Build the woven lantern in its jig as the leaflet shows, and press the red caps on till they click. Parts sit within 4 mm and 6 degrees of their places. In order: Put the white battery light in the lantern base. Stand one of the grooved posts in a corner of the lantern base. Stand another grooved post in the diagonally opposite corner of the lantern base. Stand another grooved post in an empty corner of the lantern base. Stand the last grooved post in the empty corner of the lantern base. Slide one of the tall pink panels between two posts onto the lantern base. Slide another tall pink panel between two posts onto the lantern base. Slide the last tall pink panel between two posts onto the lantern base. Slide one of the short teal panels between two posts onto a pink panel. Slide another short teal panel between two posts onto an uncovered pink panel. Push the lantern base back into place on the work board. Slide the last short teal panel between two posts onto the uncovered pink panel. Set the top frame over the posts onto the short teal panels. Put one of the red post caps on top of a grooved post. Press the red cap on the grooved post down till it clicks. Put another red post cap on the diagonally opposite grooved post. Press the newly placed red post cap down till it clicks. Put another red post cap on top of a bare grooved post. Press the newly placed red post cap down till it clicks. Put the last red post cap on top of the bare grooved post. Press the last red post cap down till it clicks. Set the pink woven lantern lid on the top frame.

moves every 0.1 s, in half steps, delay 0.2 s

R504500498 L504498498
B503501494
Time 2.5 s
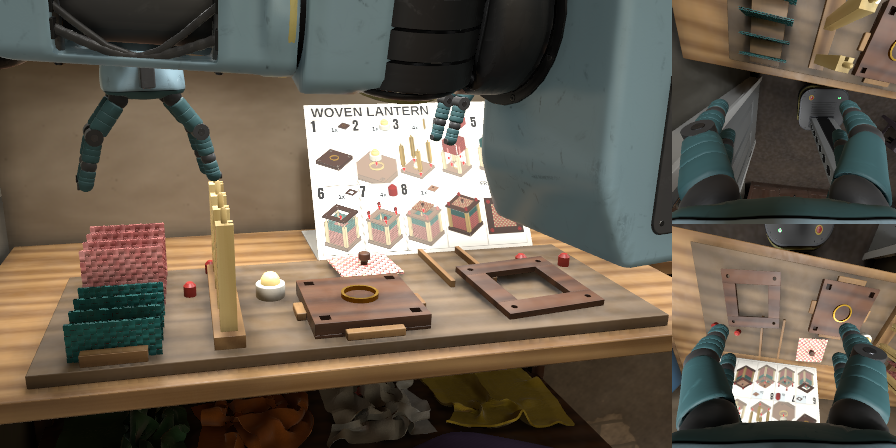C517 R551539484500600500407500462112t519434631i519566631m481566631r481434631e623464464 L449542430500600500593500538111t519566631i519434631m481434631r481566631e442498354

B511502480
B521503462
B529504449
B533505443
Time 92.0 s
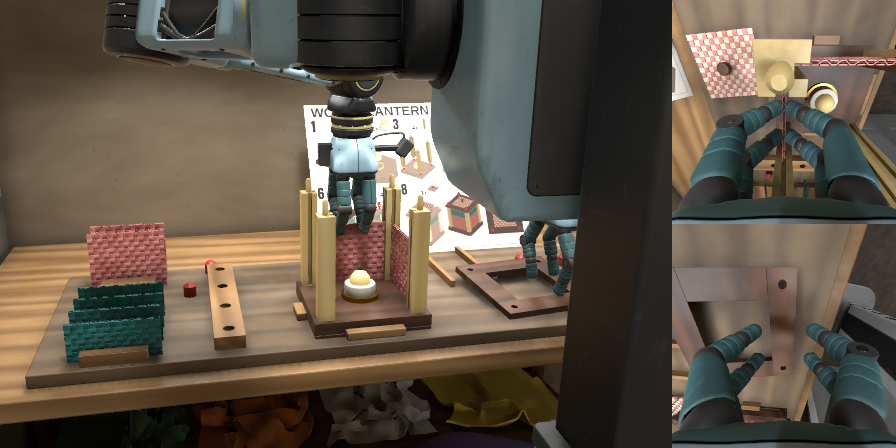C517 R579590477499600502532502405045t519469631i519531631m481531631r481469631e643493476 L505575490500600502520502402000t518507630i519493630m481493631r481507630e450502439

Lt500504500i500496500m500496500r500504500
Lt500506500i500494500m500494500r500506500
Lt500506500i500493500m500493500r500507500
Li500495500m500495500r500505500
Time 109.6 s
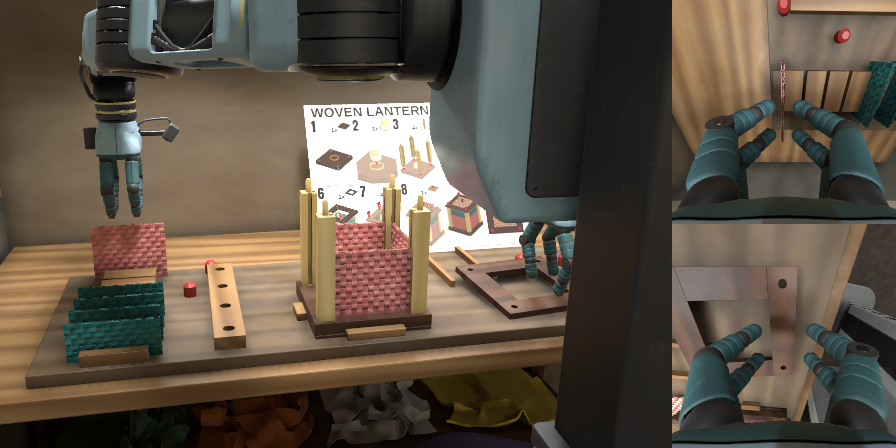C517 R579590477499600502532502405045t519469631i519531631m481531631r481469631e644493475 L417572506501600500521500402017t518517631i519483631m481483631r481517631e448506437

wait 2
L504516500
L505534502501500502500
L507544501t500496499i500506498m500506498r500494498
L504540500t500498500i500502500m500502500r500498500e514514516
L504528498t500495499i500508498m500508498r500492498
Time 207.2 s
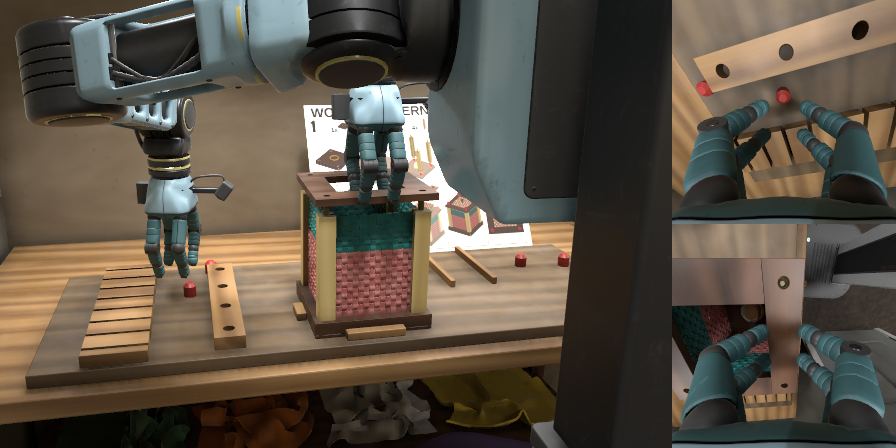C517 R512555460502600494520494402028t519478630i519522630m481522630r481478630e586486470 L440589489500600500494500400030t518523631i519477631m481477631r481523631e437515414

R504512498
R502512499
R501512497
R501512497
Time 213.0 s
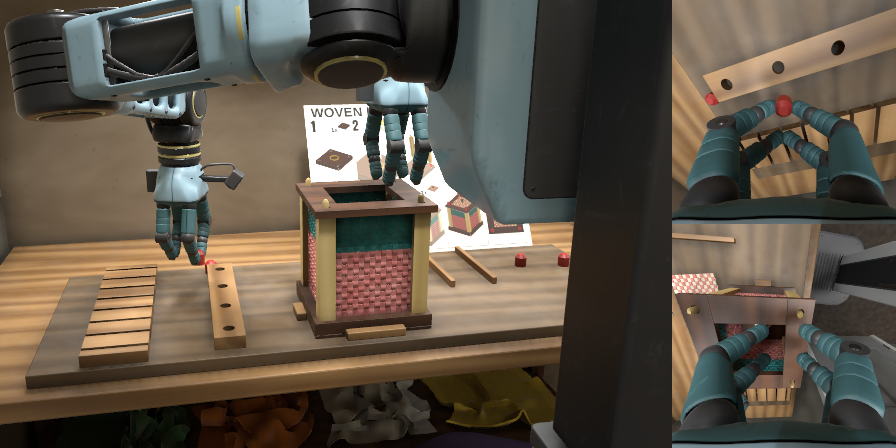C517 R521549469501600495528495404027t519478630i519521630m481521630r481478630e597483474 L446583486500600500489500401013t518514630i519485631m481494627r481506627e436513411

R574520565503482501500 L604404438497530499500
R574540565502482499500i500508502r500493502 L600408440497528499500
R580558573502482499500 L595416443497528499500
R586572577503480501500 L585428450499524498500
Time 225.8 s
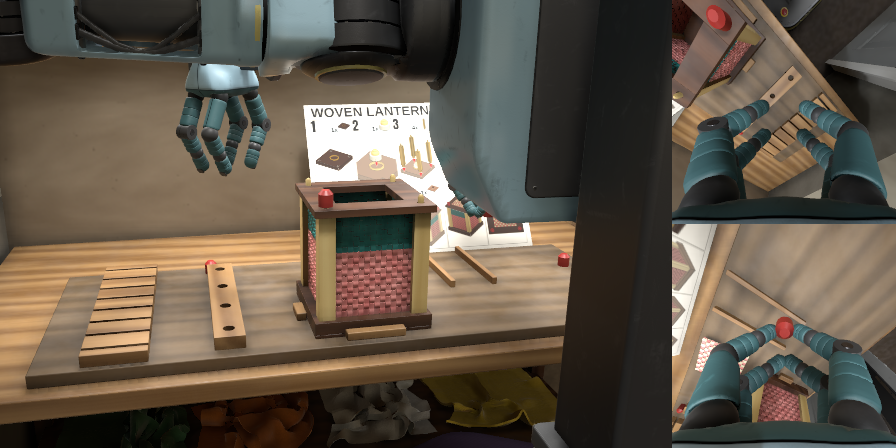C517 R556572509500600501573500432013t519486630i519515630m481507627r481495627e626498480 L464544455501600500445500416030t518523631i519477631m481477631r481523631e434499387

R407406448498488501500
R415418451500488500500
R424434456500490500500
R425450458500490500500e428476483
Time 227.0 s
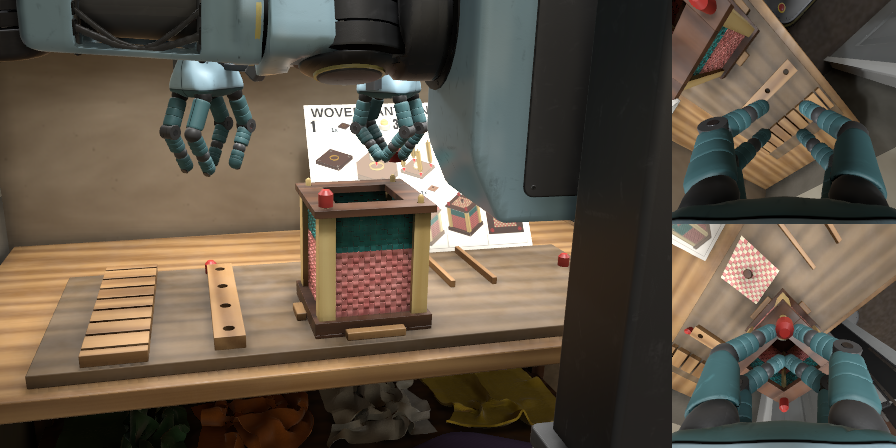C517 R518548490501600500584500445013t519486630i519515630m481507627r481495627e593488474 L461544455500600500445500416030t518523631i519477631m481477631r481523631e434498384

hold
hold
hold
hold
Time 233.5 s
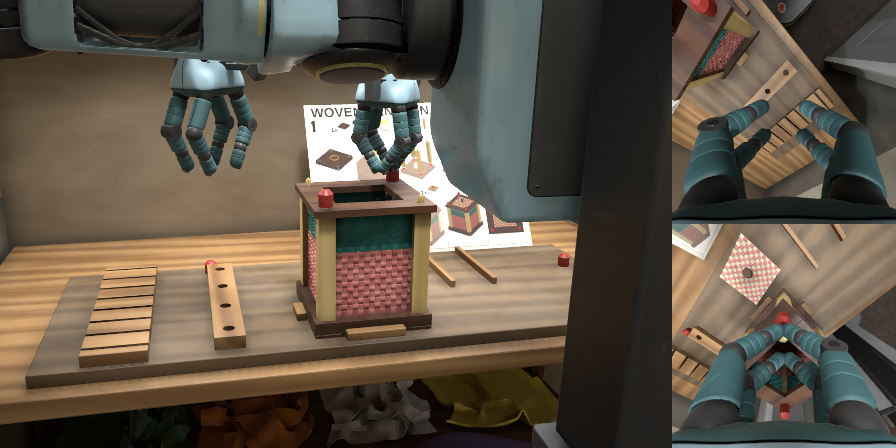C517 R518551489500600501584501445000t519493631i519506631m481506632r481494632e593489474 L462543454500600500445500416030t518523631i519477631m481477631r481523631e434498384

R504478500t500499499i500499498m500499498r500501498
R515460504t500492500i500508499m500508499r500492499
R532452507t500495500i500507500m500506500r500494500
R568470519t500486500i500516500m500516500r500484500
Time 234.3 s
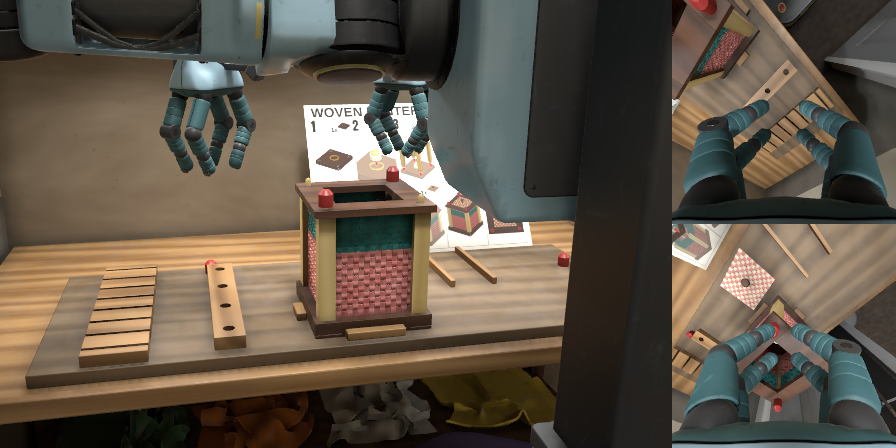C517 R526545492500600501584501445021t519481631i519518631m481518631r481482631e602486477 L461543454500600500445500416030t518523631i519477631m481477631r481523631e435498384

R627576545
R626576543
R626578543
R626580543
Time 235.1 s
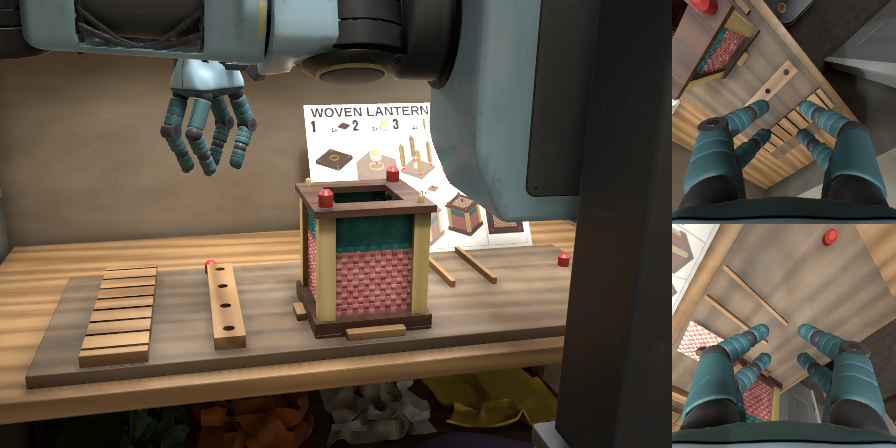C517 R568569509500600500584500445029t519477631i519522631m481523631r481477631e637496478 L461543455500600500445500416030t518523631i519477631m481477631r481523631e435498384

R615574539e552530478
R590568528
R559556519
R530538508
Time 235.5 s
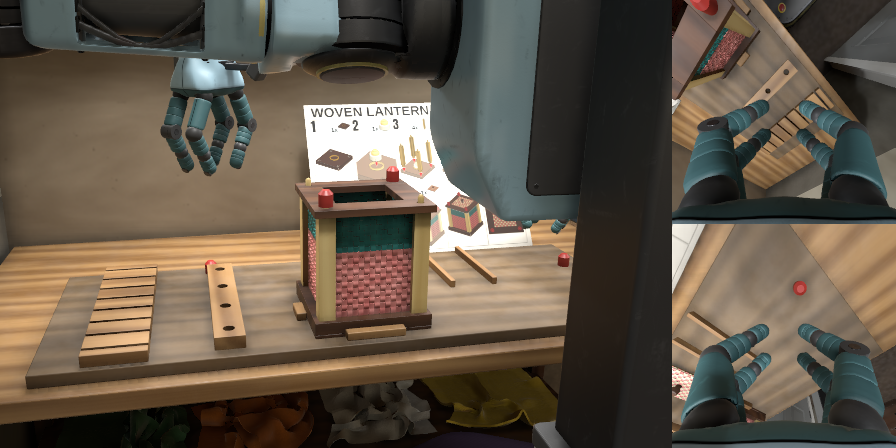C517 R588582516500600500584500445029t519477631i519522631m481523631r481477631e647501475 L461543455500600500445500416030t518523631i519477631m481477631r481523631e435497384

hold
R504506500500498500500
R502500499
hold
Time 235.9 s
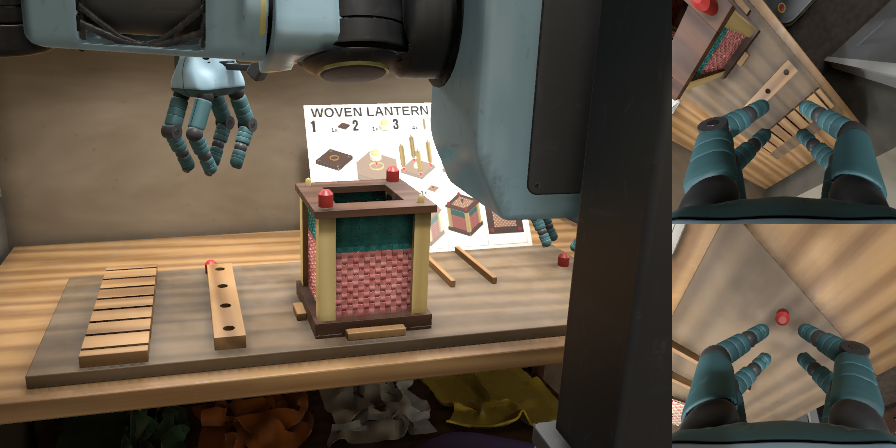C517 R595589519500600500584500445029t519477631i519522631m481523631r481477631e650505473 L462543455500600500445500416030t518523631i519477631m481477631r481523631e435497384

hold
hold
hold
hold
R499498498
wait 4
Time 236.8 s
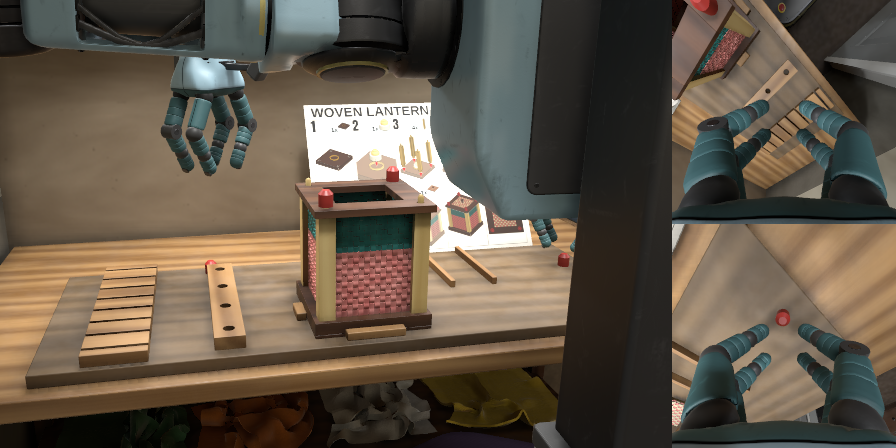C517 R595589519500600500584500446029t519477631i519522631m481523631r481477631e649505473 L462543455500600500445500416030t518523631i519477631m481477631r481523631e435497384

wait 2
R500512500502502499500
R500524500
R500534500
R501536497
R501534497
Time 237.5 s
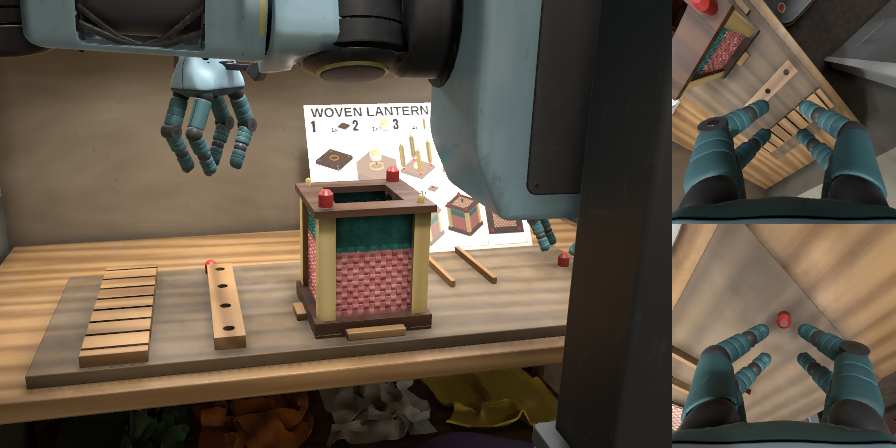C517 R595592519500600500584500446029t519477631i519522631m481523631r481477631e649505474 L462543455500600500445500416030t518523631i519477631m481477631r481523631e435497384

R502530499
R501520497
hold
hold
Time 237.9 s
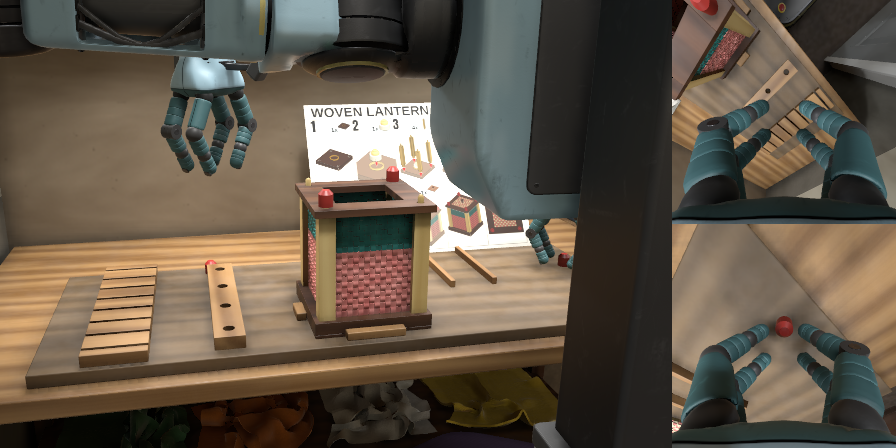C517 R595597519500600500584500445029t519477631i519522631m481523631r481477631e647508474 L462543455500600500445500416030t518523631i519477631m481477631r481523631e435497384

Rt500505500i500495500m500494500r500506500
Rt500501500i500498500m500498500r500502500
Rt500505499i500491498m500491498r500509498
Rt500504500i500496500m500495500r500505500
Ri500496500
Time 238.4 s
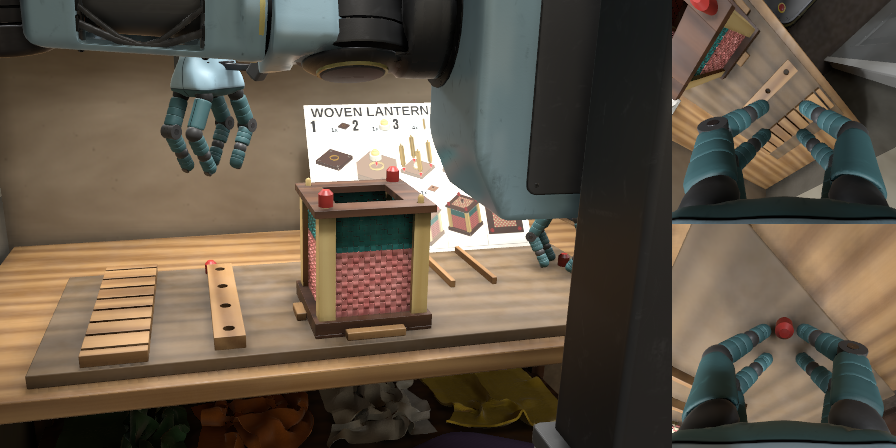C517 R595598519500600500584500445024t519480631i519520631m481520631r481480631e647509474 L462543455500600500445500416030t518523631i519477631m481477631r481523631e435497384

Rt500503501i500498501m500497501r500503501
Rt500504501i500497501m500497501r500503501
Rt500503499i500495499m500496499r500504499
Rt500506497i500489496m500490496r500510496
Rt500507496i500487494m500489495r500511495
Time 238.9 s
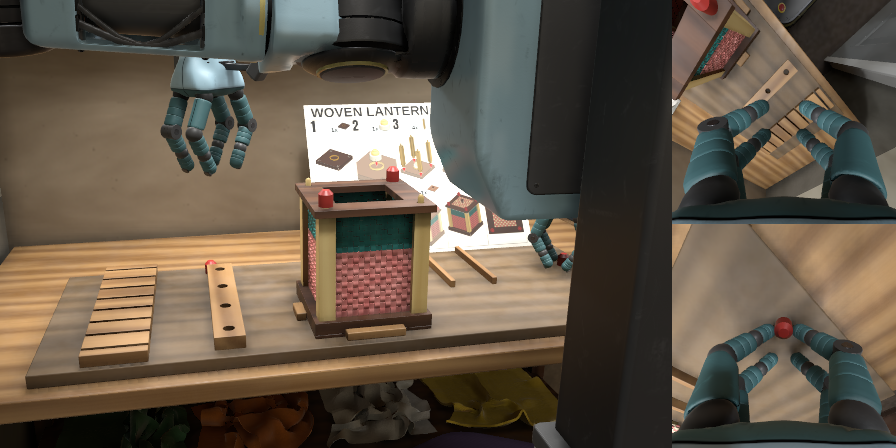C517 R595598519500600500584500445016t519484631i519516631m481515631r481485631e647509474 L462543455500600500445500416030t518523631i519477631m481477631r481523631e435497384

hold
Rt500507497
Rt500508497i500488495
Rm500495497r500505497
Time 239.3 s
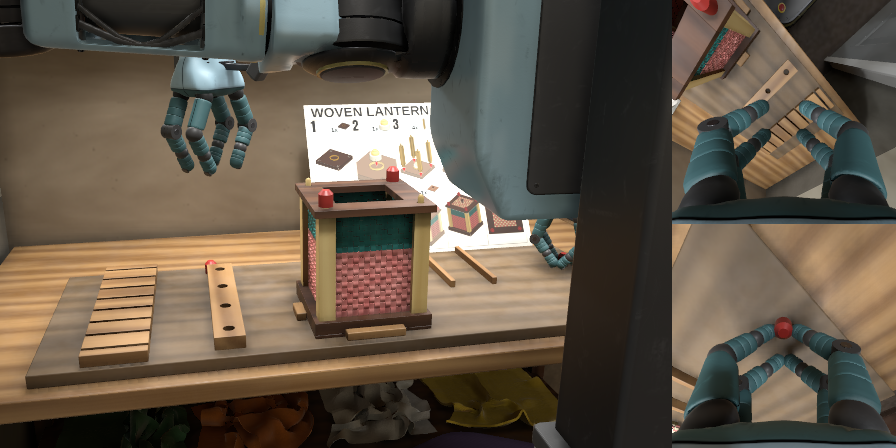C517 R595598519500600500584500445014t519484630i519514630m481507628r481493628e647509474 L462543455500600500445500416030t518523631i519477631m481477631r481523631e435497384

Ri500487494
hold
Rt500509497i500486494m500494497r500506497
R501488497
R498470496
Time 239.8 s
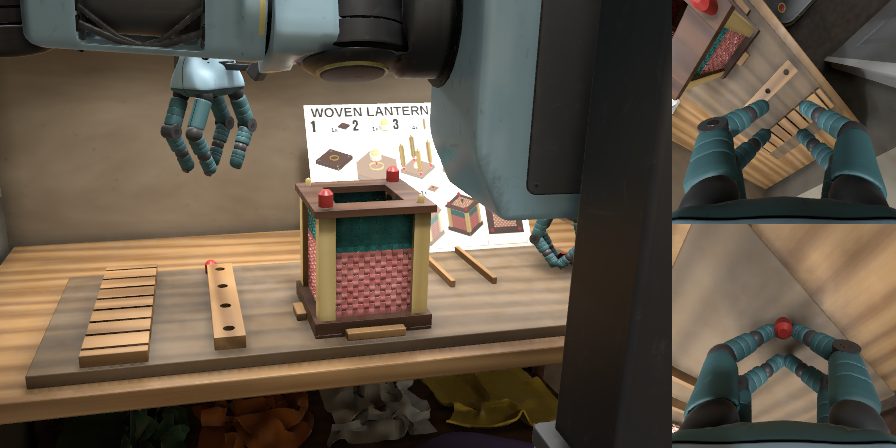C517 R595598519500600500584500445013t519485630i519514630m481506627r481494627e647509474 L462543455500600500445500416030t518523631i519477631m481477631r481523631e435497384

R483446483i500485494m500493497r500507497
R461428463
R438420443t500511496i500484493m500492496r500508496
R421422429
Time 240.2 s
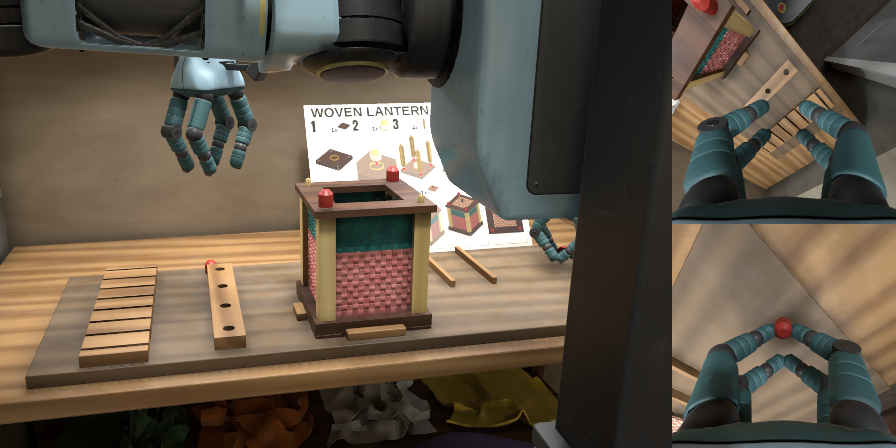C517 R594594518500600500584500445013t519485630i519514630m481506627r481494627e648507474 L462543455500600500445500416030t518523631i519477631m481477631r481523631e435497384

R410426421t500512496i500482493m500491496r500509496e468462513
R406428416e461462516 Le499504503
R405430414e450462517
R404428412
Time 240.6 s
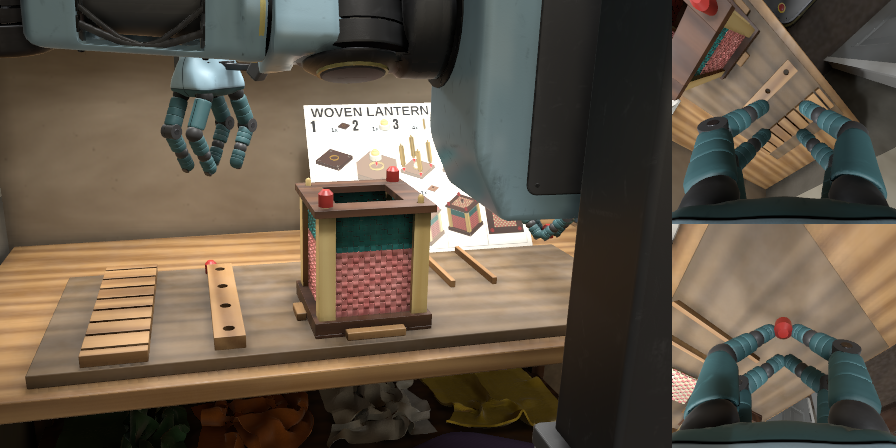C517 R582581508500600501584500445013t519485630i519514630m481506627r481494627e646501475 L462543455500600500445500416030t518523631i519477631m481477631r481523631e435498384

R405430414
R407430413
R405430414
R405430414
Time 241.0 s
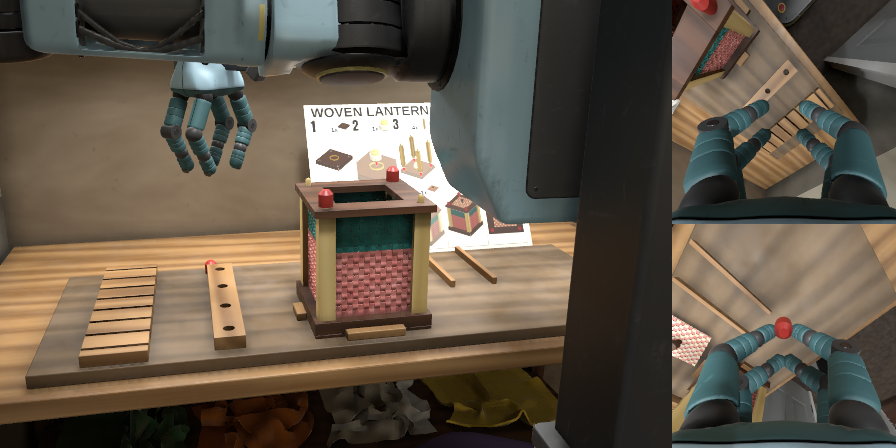C517 R566570494501600501584500445013t519485630i519514631m481506627r481494627e638495477 L461543455500600500445500416030t518523631i519477631m481477631r481523631e434498384

R408432415
R411436418
R419446425
R429458434
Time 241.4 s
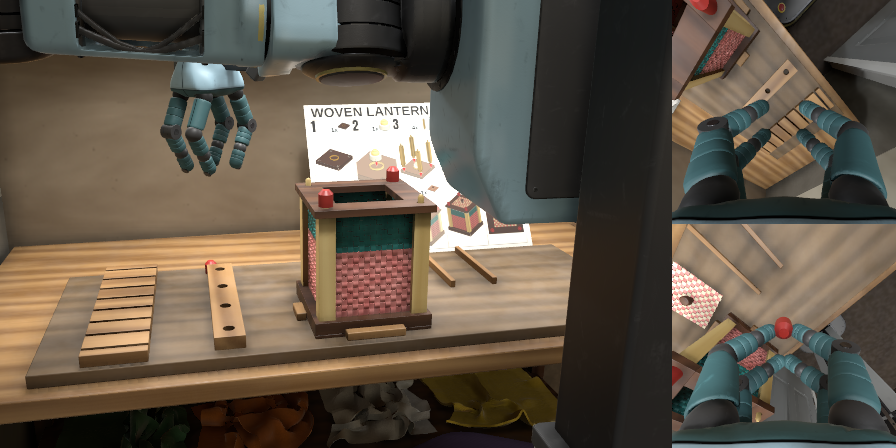C517 R550558481501600501584500445013t519485630i519514631m481506627r481494627e625489479 L461543455500600500445500416030t518523631i519477631m481477631r481523631e434498384

R431464437
R424464432
R427472433
R441488444t500511496i500481491
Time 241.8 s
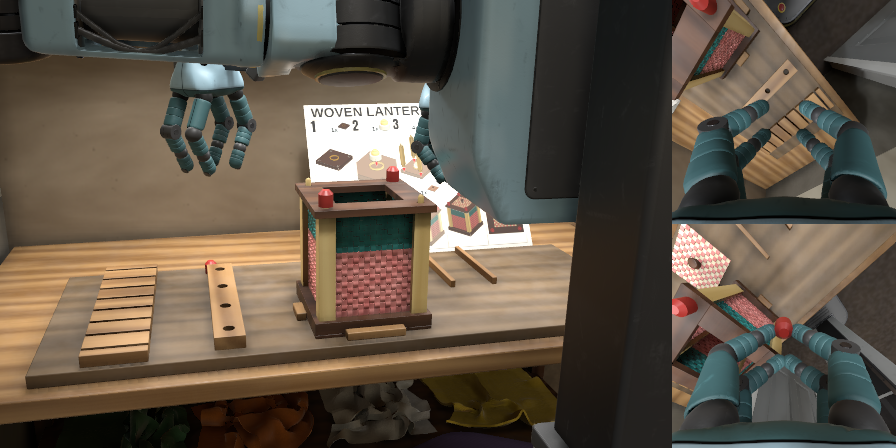C517 R536550469501600501584500445013t519485630i519514631m481506627r481494627e612486478 L461543455500600500445500416030t518523631i519477631m481477631r481523631e434498384

R460498461
R482502480
hold
hold
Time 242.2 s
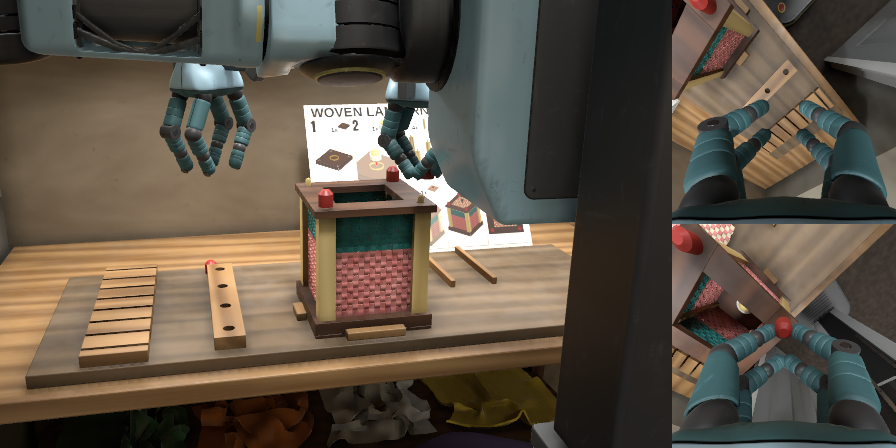C517 R525547460501600500584499445013t519485630i519514631m481506627r481494627e600484475 L461544455500600500445500416030t518523631i519477631m481477631r481523631e434498384

hold
hold
hold
hold
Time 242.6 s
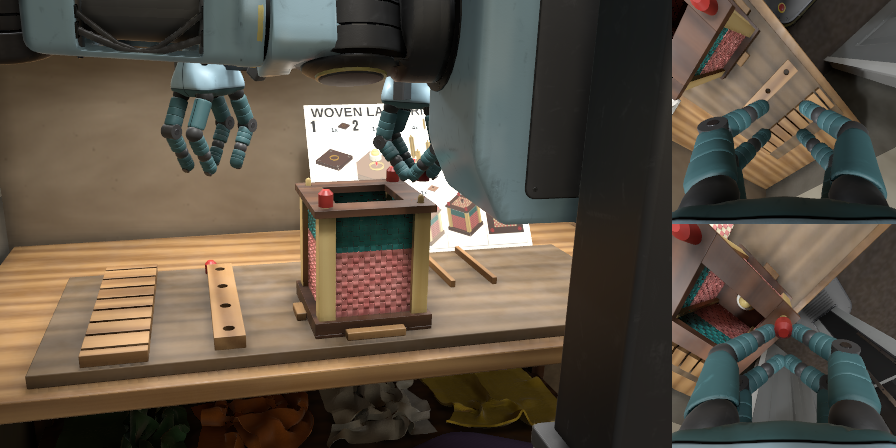C517 R525547459500600500584500445013t519485630i519514630m481506627r481494627e599484475 L462543455500600500445500416030t518523631i519477631m481477631r481523631e434498384

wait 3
R504500498
hold
hold
R504502498
R503506496
R503510496
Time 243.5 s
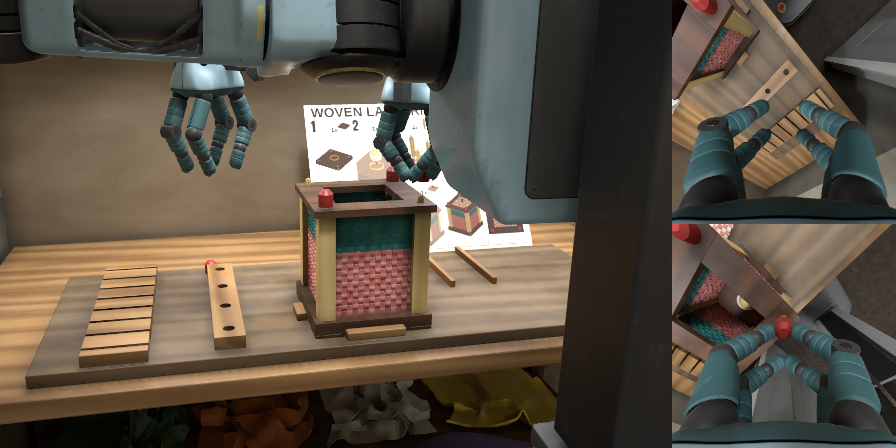C517 R525548459500600500584500445013t519485630i519514630m481506627r481494627e599485475 L461543455500600500445500416030t518523631i519477631m481477631r481523631e434498384

R502512495
R500512496
R500514496
R501514497
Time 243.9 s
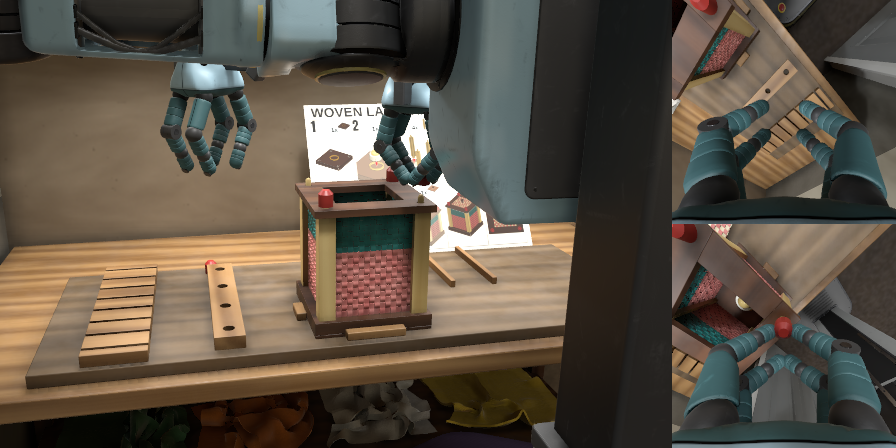C517 R525549459500600500584500445013t519485630i519514630m481506627r481494627e599485475 L461543455500600500445500416030t518523631i519477631m481477631r481523631e434498384

R501514497
R503514496
R503514496
R503512496
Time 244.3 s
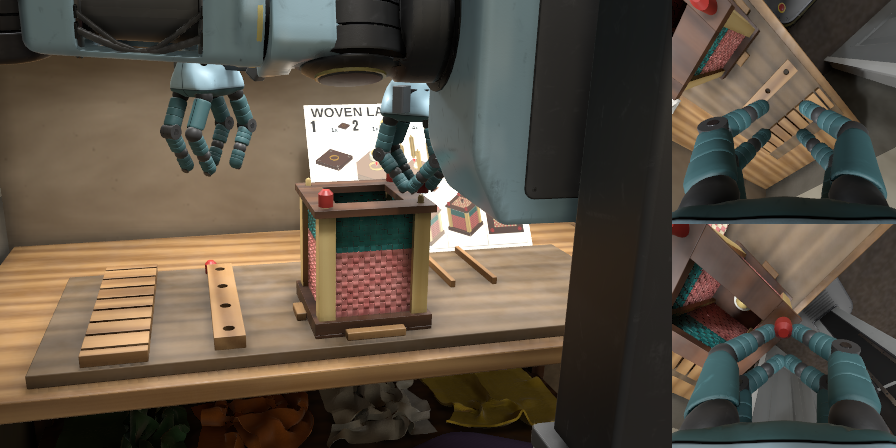C517 R524552458500600500584500445013t519485630i519514630m481506627r481494627e598486475 L461543455500600500445500416030t518523631i519477631m481477631r481523631e434498384

R504512498
R502514499
R502514499
R502512499
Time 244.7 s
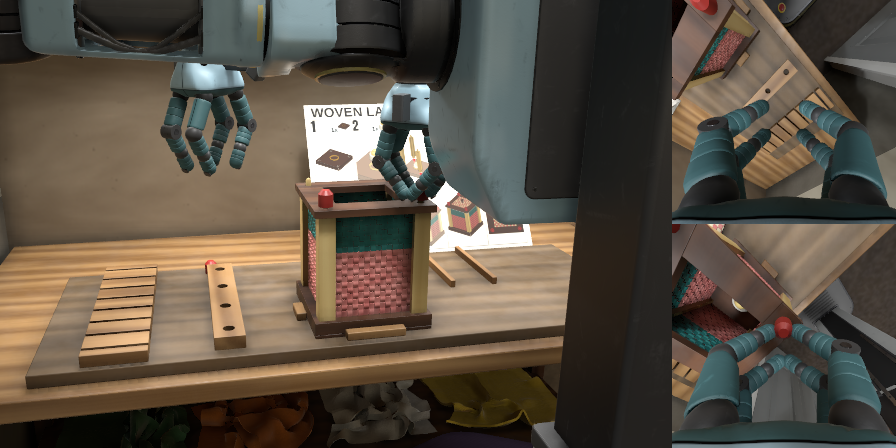C517 R524554458500600500584500445013t519485630i519514630m481506627r481494627e598487476 L461543455500600500445500416030t518523631i519477631m481477631r481523631e434498384

R504498498
hold
hold
hold
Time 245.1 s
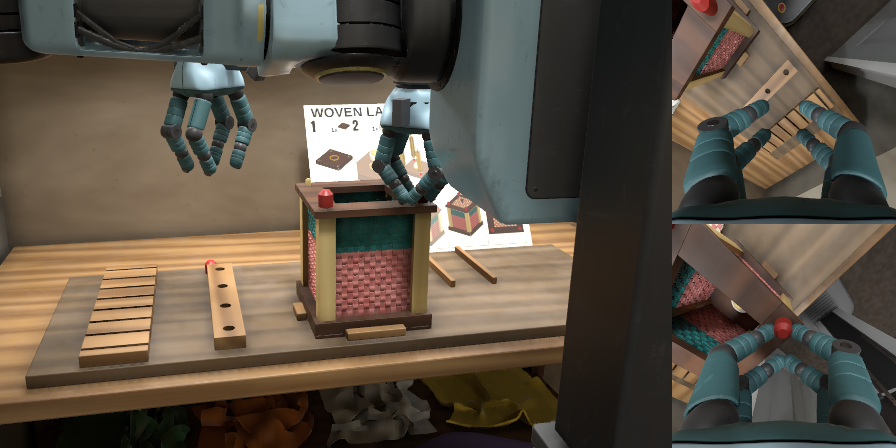C517 R524555458500600501584500445012t519485630i519514630m481506627r481494627e598487476 L462543455500600500445500416030t518523631i519477631m481477631r481523631e434498384

hold
hold
Rt500506498i500490496m500495498r500505498
Rt500501500i500499500m500499500r500501500
Rt500498500i500502500m500502500r500498500
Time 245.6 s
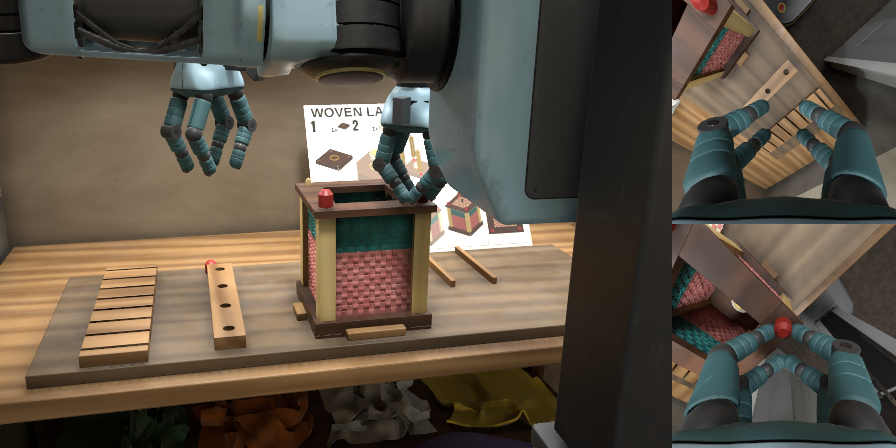C517 R524554458500600500584500445015t519484631i519515631m481507628r481494628e598487476 L461543455500600500445500416030t518523631i519477631m481477631r481523631e434498384

Rt500497500i500503500m500503500r500497500
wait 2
Rm500505501r500495501
Ri500501500m500507502r500493502
R501494497i500502500m500508502r500492502
R501482497m500507502r500493502
R501472497t500501500i500498500m500501501r500499501
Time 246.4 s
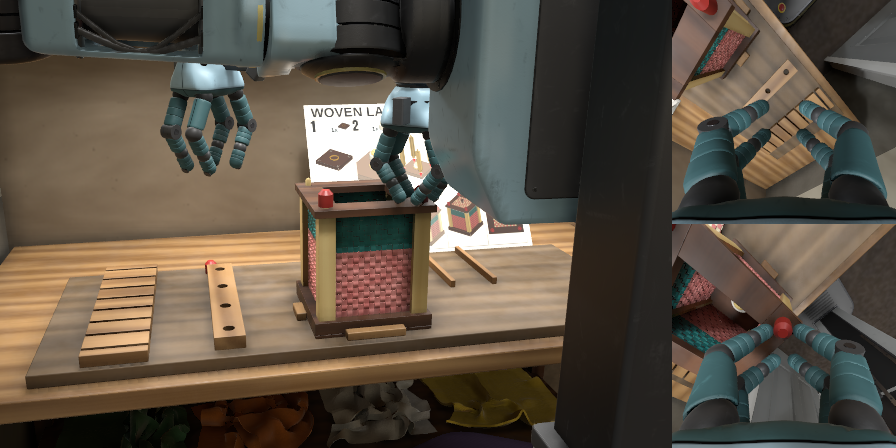C517 R525555458500600500584500445020t519481631i519518630m481513629r481487629e598487476 L461543455500600500445500416030t518523631i519477631m481477631r481523631e434498384

R504466498t500507498i500488496m500489497r500511497
R504470498t500501500i500498500m500498500r500502500
Rt500509497i500487495m500487495r500513495
Rt500501500i500500501m500500501r500500501
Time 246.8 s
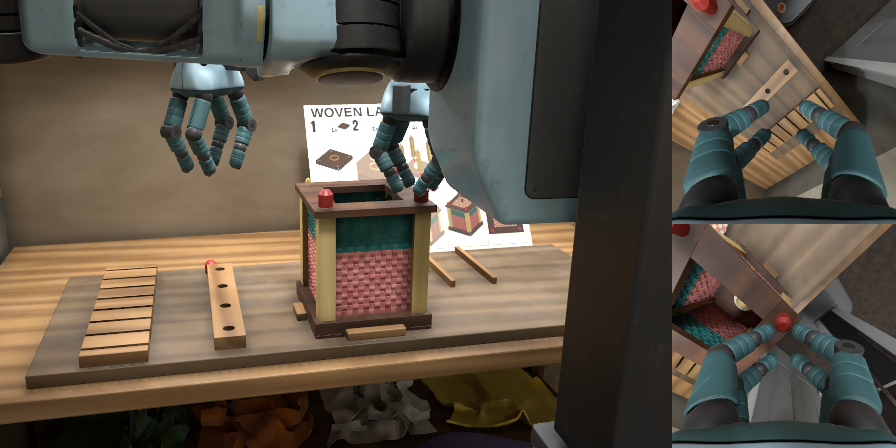C517 R524550458500600500584500445013t519485630i519514629m481513629r481488629e598486475 L461543455500600500445500416030t518523631i519477631m481477631r481523631e434498384

Rt500507498i500490497m500490497r500510497
Rt500500502i500502503m500502503r500498503
Ri500501503m500501503r500499503
Rt500500502i500502503m500501503r500499503
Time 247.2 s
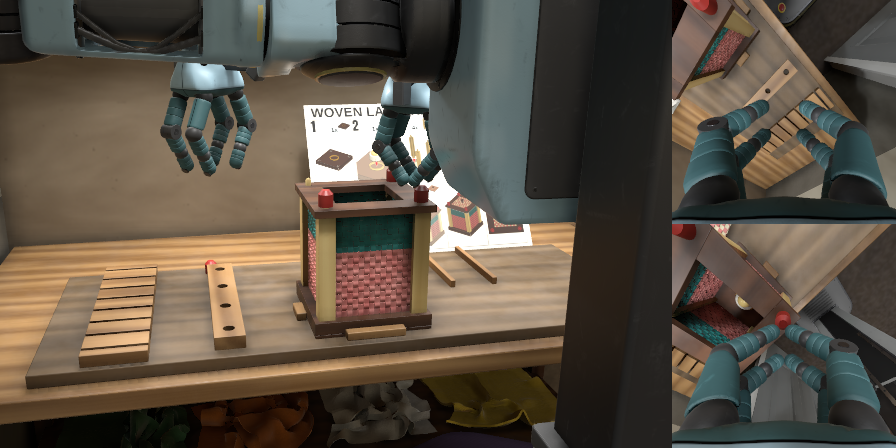C517 R524549458500600500584500445002t519489629i519508628m481507628r481493628e599485475 L461543455500600500445500416030t518523631i519477631m481477631r481523631e434498384

Rt500503501i500499501m500498501r500502501
Ri500496500m500496500r500504500
Rt500504500i500496500m500496500r500504500
R502502499t500505500i500496500
R502508499t500506498i500493497m500491496r500509496
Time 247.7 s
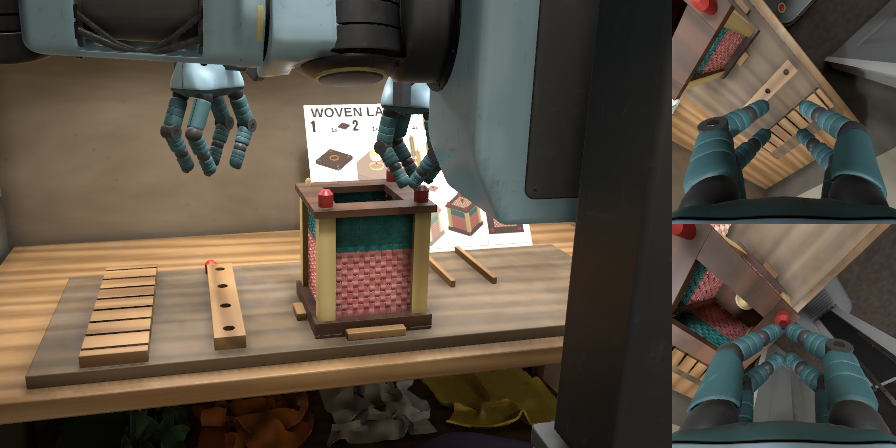C517 R524549458500600500584500445000t519491631i519508631m481507631r481493631e599485475 L461543455500600500445500416030t518523631i519477631m481477631r481523631e434498384

R502512499t500513493i500481489m500479488r500521488
R503516496t500510495i500485493m500484492r500516492
R503516496t500503499i500495498m500494498r500506498
R503520496t500505498i500492497m500491496r500509496
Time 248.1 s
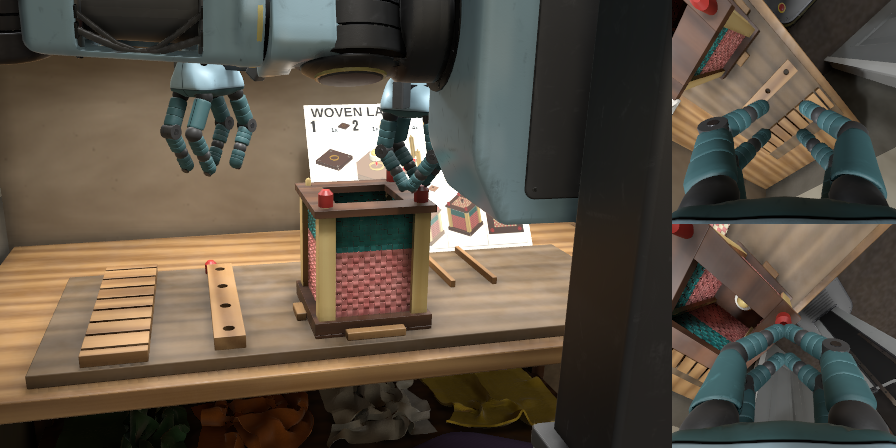C517 R524550458500600500584500445000t519495630i519506630m481505631r481495631e599486475 L461543455500600500445500416030t518523631i519477631m481477631r481523631e434498384

R504522498
R503520501498500501500
R503520501t500506498
hold
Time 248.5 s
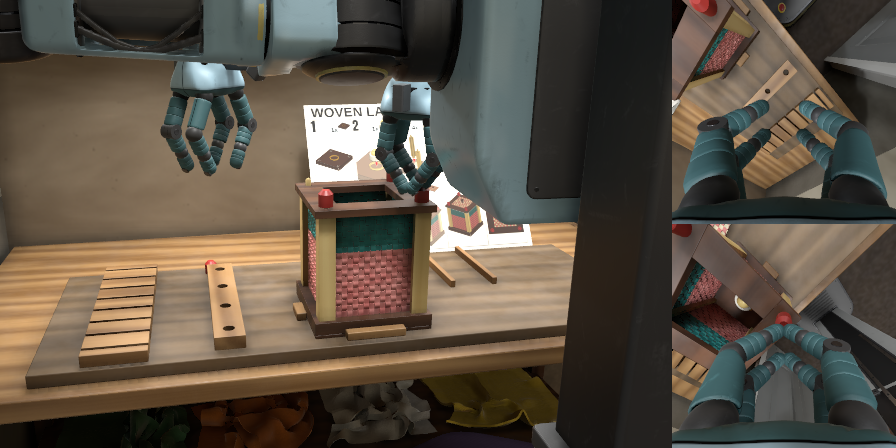C517 R524551458500600501584500445000t519493631i519506630m481506631r481494631e598486475 L462543454500600500445500416030t518523631i519477631m481477631r481523631e434498384

hold
R504500498t500505498i500493497m500492496r500508496
R504480500t500499499i500500499m500499498r500501498
R504462500t500492500i500508500m500508499r500492499
R504450498t500489501i500512501m500512500r500488500
R504460494
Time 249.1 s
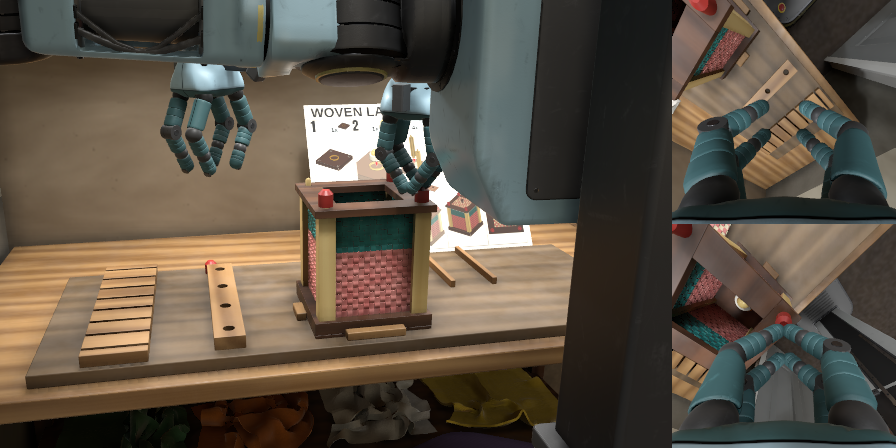C517 R524550458501600501584500445000t519493630i519506630m481506631r481494631e598486475 L461544455500600500445500416030t518523631i519477631m481477631r481523631e434498384

R502476495
Rt500498500
hold
hold
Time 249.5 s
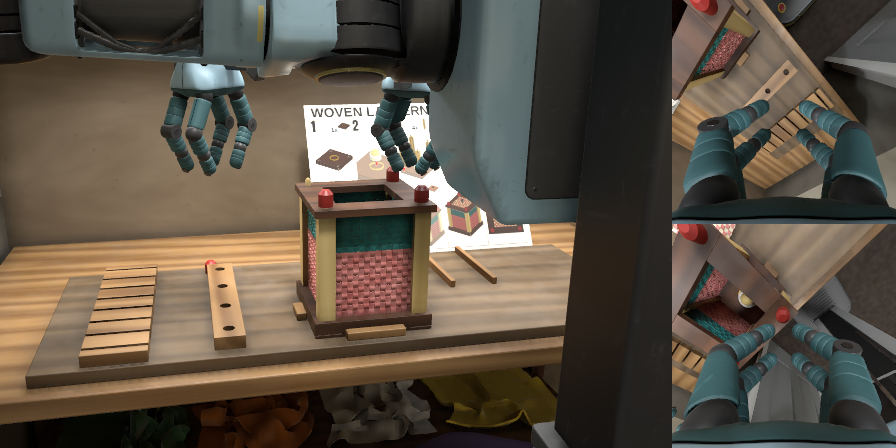C517 R525544458500600500584500445018t519483631i519517631m481517631r481483631e599483475 L462543455500600500445500416030t518523631i519477631m481477631r481523631e434498384

R504500498
B500500505
B499500516
B499501527
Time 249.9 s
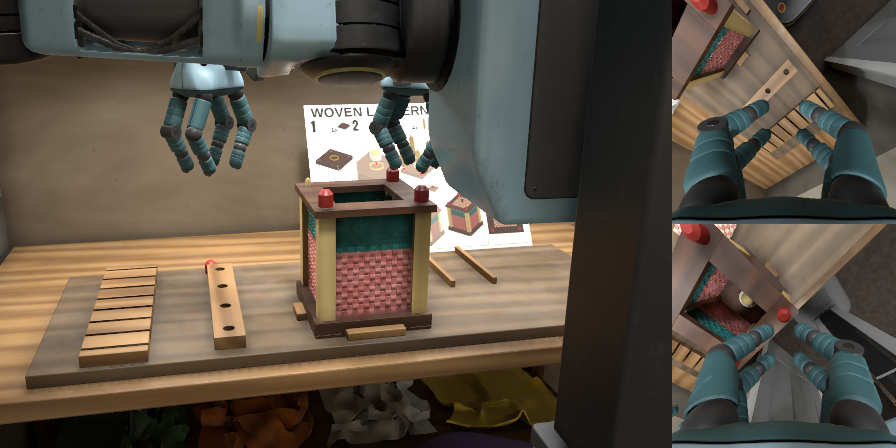C517 R524543458500600500584500445020t519482631i519518631m481518631r481482631e599483475 L461543455500600500445500416030t518523631i519477631m481477631r481523631e434498384

B499501526
B500501514
hold
hold
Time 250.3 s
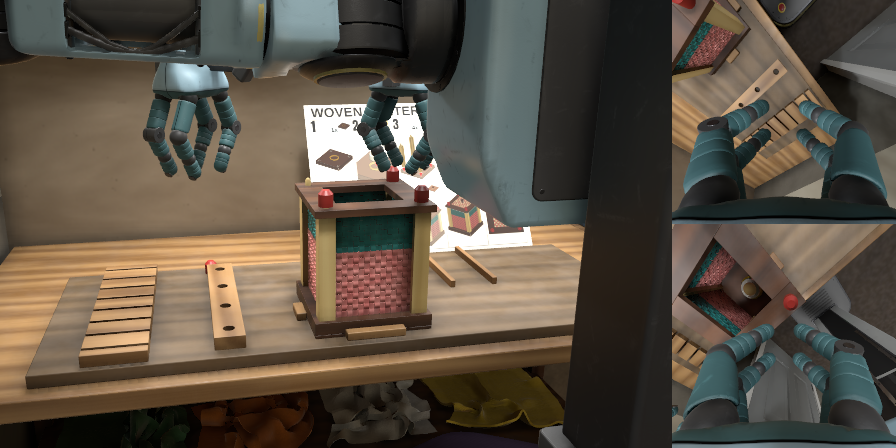C517 R520543455500600500587500451020t519482631i519518631m481518631r481482631e593483476 L457543448500600500451500413030t518523631i519477631m481477631r481523631e435498375

hold
hold
hold
hold
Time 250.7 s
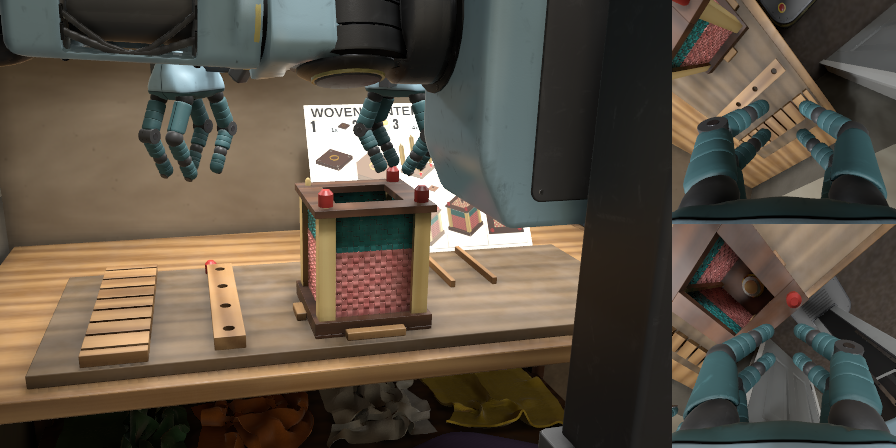C517 R519544455500600500587500451020t519482631i519518631m481518631r481482631e593483477 L457543448500600500451500413030t518523631i519477631m481477631r481523631e434498375

hold
hold
hold
hold
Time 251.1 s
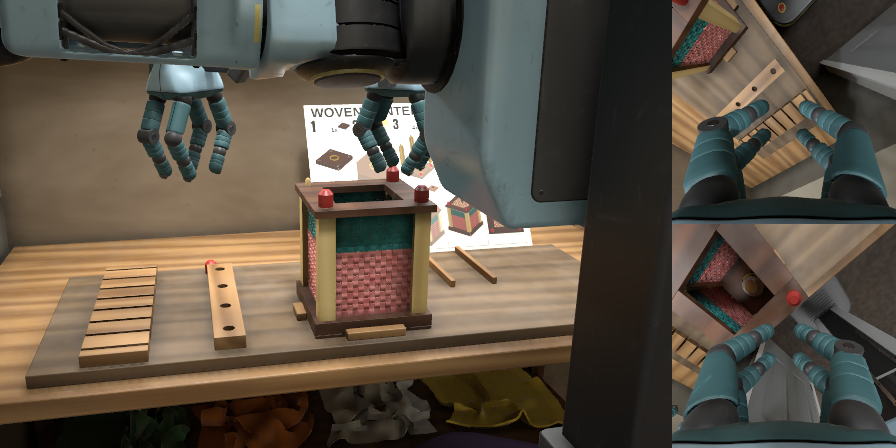C517 R519543455500600500587500451020t519482631i519518631m481518631r481482631e593483477 L456543447500600500451500413030t518523631i519477631m481477631r481523631e435498375

hold
R508484507 L501494511500504500500
R516474521t500495500i500505500m500505500r500495500 L498494529501508502500
R534478555 L495516564503516501500
R551490586 L490546593504522503500
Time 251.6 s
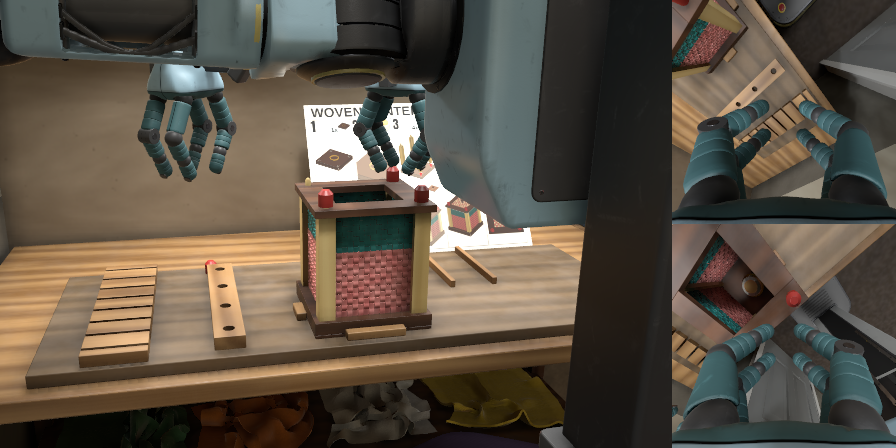C517 R519543455500600500587500451020t519482631i519518631m481518631r481482631e593483477 L456543448500600500451500413030t518523631i519477631m481477631r481523631e434498375

R565502611t500498500 L487570614504528503500
R572506621 L485582624506530504500
R574508622 L486586626506532504500
R574508620 L486586626507532506500
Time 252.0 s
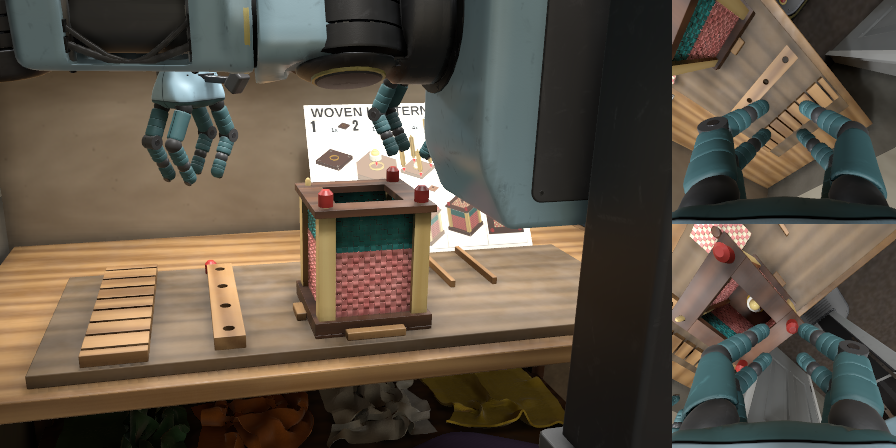C517 R526540467500600500587500451029t519477631i519523631m481523631r481477631e602483480 L454549461499600501442500419030t518523631i519477631m481477631r481523631e433503388

R574508620 L486586626507532506500
R574508622 L484588627508532507500e535542607
R574508622 L484588627508532507500
R571508615 L484586627508532507500
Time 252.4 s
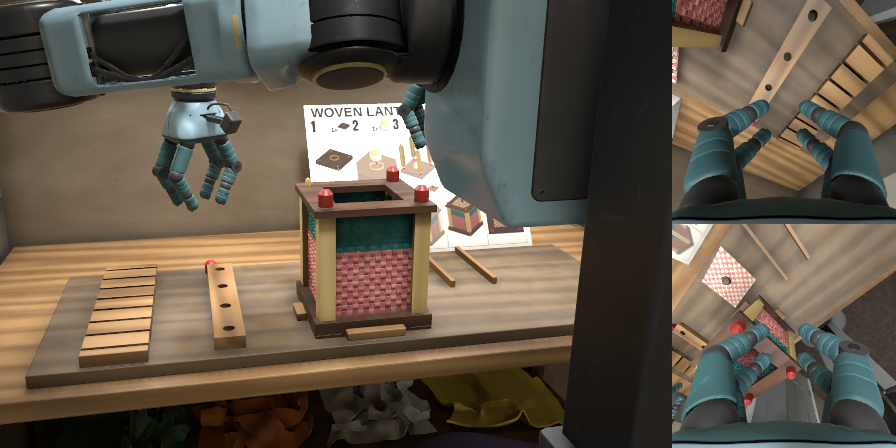C517 R538542488500600500587500451030t519477631i519523631m481523631r481477631e615486482 L452563482499600503428501431030t518523631i519477631m481477631r481523631e435511406

R559506594 L485584624508532507500
R544504570 L486580617505530506500
R528502540 L488572587505522506500
L493560556504514505500
